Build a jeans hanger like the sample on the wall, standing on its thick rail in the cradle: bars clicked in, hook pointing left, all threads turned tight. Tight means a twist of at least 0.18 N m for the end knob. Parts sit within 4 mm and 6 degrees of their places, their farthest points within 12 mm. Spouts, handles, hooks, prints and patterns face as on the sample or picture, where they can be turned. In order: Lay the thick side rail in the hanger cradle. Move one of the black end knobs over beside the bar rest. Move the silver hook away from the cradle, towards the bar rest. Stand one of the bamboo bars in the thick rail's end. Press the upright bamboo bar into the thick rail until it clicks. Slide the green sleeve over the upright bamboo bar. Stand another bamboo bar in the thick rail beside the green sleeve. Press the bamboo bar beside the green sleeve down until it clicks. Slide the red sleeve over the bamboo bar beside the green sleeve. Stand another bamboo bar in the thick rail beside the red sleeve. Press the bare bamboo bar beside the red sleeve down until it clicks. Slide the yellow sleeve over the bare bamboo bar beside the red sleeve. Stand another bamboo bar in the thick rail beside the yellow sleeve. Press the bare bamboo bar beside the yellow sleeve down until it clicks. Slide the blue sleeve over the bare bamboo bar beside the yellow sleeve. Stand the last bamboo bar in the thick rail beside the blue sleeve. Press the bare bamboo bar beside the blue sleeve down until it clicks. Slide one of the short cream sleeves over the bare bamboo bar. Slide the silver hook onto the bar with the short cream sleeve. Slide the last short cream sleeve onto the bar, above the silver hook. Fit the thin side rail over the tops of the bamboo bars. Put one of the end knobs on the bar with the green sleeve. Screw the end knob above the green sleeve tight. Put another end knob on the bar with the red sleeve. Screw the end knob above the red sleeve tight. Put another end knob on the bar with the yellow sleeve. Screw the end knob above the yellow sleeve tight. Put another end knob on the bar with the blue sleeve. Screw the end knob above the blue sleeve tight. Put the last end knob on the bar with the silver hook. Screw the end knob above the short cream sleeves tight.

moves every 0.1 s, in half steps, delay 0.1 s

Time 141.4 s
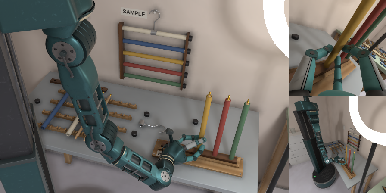C540 R560737466586500550550500414029t500477656i519511654m481511654e471692430

Rt500498499i503502500m497501500
Rt500493498i507504499m493504499
Rt500492498i508504499m492505499
Rt500496498i504502499m495503499
Rm500500499
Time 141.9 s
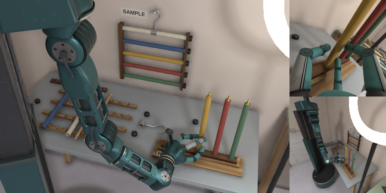C540 R560737466586501550550501414044t500469654i526515653m474515653e471692430

Rt500502499i499499499
hold
R495500498
R485500492
R471500483
R456498475
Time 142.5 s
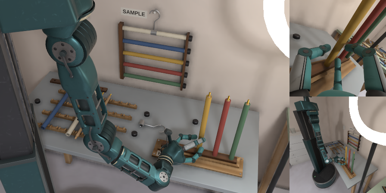C540 R558737465586501550550501414042t500471652i525514652m475515652e470692431

R441494480492494506500
R430488499481486516500
R424484518471478526500
R420488545458470537500
R420492563449464546500
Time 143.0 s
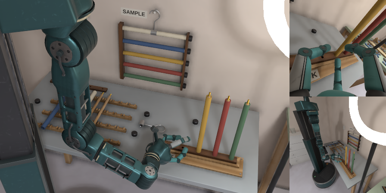C540 R539735466576526560563494422042t500471652i525514652m475515652e449693436

R420498573446464547500
R422502573446466545500
R417506571449470541500
R412506566452474538500
R409506564456478533500
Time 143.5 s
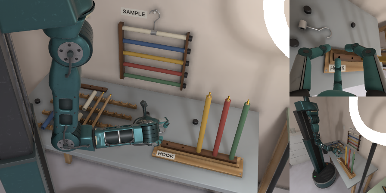C540 R519737482543573553583491445042t500471652i525514652m475515652e443692431

R407506560459480530500
R403506560460482527500
R402506558460484527500
R401506556462484526500
R403506556462484523500
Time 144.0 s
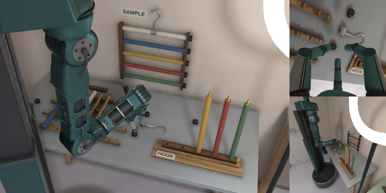C540 R494740496517595525592494462042t500471652i525514652m475515652e452693428

R412506548466486522500
R427504541471488519500
R447502529480492514500
R469500518489494510500
R486500507496498504500
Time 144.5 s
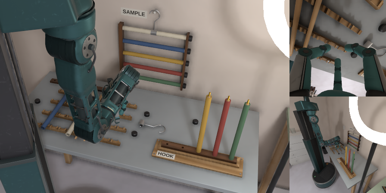C540 R474741505502600501596499472042t500471652i525514652m475515652e461693441

R495500503499500503500
hold
hold
hold
hold
B495500500
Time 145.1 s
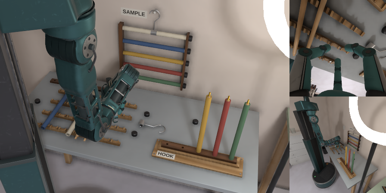C540 R473741506500600500596500473042t500471652i525514652m475515652e462693442

B482500500
B466500500
B454500501
B451500501
B456500501
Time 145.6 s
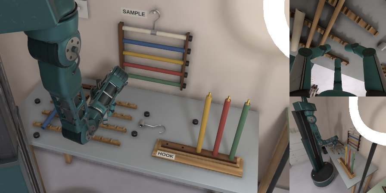C540 R460741502500600500596500473042t500471652i525514652m475515652e451693439

B470500500
hold
hold
hold
hold
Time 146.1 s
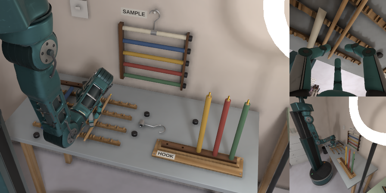C540 R450741499500600500596500473042t500471652i525514652m475515652e439693435

hold
hold
hold
hold
R503508501t500501500
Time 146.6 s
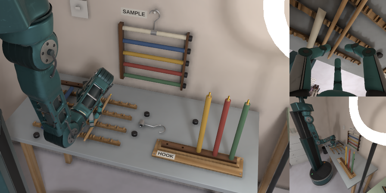C540 R450741499500600500596500473042t500471652i525514652m475515652e439693435

R500516500t500505500i496498500m504498500
R500528500
R502540499i496498500m504498500
R502544499t500505498i494497498m506496498
R502540499t500501500i499499500m501499500
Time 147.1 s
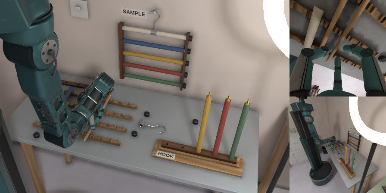C540 R450747499500600500596500473032t500476652i521512652m479512652e439693435

R500530500t500504499i495497498m505497498
R500522500t500498501i501501501m498501501
Rm498501501
R500504500
hold
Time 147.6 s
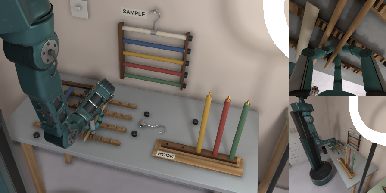C540 R450753499500600500596500473030t500476652i520511652m480512652e438693435

hold
Rt500508501i494497500m506496500
hold
Rt500510500i495497500
Rt500512498
Rt500513497i497498500m504498500
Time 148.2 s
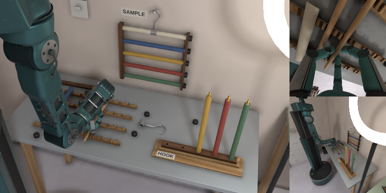C540 R450753499500600500596500473019t500483654i516509653m484509653e438693435

Rt500515495i495497499m505497499
Rt500516494i493496498m507496498
Ri491495497m509495496
Ri490494495m510494495
Rm511494494
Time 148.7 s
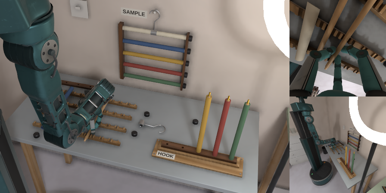C540 R450753499500600500596500473016t500486655i515509654m485509654e438693435

hold
hold
R502492499
R502478499
R501460502
